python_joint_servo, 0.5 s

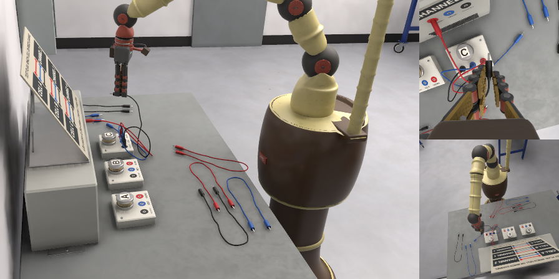R joints 22 33 20 72 1 53 -4, 693 -256 1031, 6 0 -100, -32 -95 -2, 11. Torso joints 284. Base. Camera 929 1383 1736, -30 -83 -48, -95 30 8
arm.servo_j([0.377, 0.568, 0.341, 1.253, 0.024, 0.918, -0.067])
arm.gripper.move(0.011)
torso.move(0.284)
base.move(0.000, 0.000, 0.000)

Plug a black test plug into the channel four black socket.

arm.servo_j([0.350, 0.788, 0.294, 1.047, 0.033, 0.929, -0.379])
arm.gripper.move(0.000)
